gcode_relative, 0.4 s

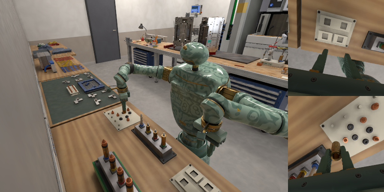R 495 -229 146, 1 0 -100, -33 -94 0, 23. L 424 339 209, 0 -1 -100, 1 -100 1, 40. Base. Camera 865 565 700, -49 -73 -48, -82 57 -2

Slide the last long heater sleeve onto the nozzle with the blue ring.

T1 G91 G1 X-30.2 Y83.3 Z38.9 A0.0 B0.0 C0.0 S0.0
